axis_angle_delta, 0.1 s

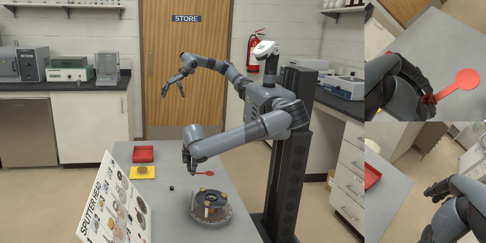R 521 -273 290, 0 -1 -100, 100 0 0, 96, tips 17 -13 122, 29 106 123, 6 107 125, -18 107 121. L 484 341 121, 1 0 -100, -1 100 0, 15, tips 16 -30 123, 25 -61 125, 6 -62 124, -13 -42 57. Base. Camera 636 1342 681, -10 -94 -33, -99 10 2

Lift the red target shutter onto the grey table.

right position: 0.0 0.0 0.0
left position: -0.7 -5.2 -3.2; rotation: -0.84 -0.55 0.02 0.4; gripper: 0.0; thumb: 0.1 -1.3 -0.4; index: -0.1 0.7 -0.2; middle: 0.0 0.6 -0.2; ring: 0.0 0.1 0.0
base: 0.0 0.0 0.0
